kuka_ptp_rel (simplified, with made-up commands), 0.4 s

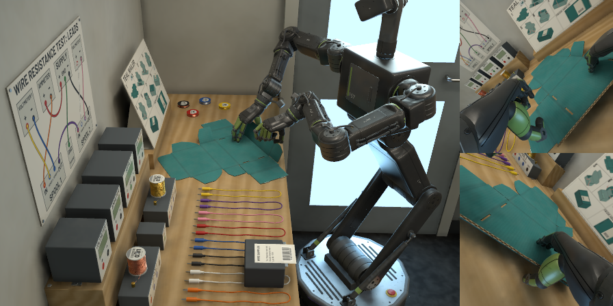R joints 72 85 -103 129 30 -45 66, 377 -322 15, 2 0 -100, 100 7 2, 81, tips 18 10 125, 21 104 125, 3 108 125, -12 107 122, -27 102 103. L joints 74 1 -94 111 23 -96 92, 401 -125 94, 23 -5 -97, -94 24 -24, 29, tips 16 -17 107, 16 -77 108, 6 -44 74, -9 -41 66, -21 -39 59. Torso joints 447. Base. Camera 1180 1303 1051, -34 -78 -53, -92 40 0

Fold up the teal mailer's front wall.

R: PTP_REL {A1 -0.02, A2 0.13, A3 0.05, A4 0.05, A5 0.04, A6 0.04, A7 -0.09}
R: GRIP(40.0)
R: SET_thumb({thumb_x 3.5, thumb_y 22.3, thumb_z -8.4})
L: PTP_REL {A1 0.01, A2 -0.10, A3 0.04, A4 -0.01, A5 0.02, A6 -0.09, A7 0.00}
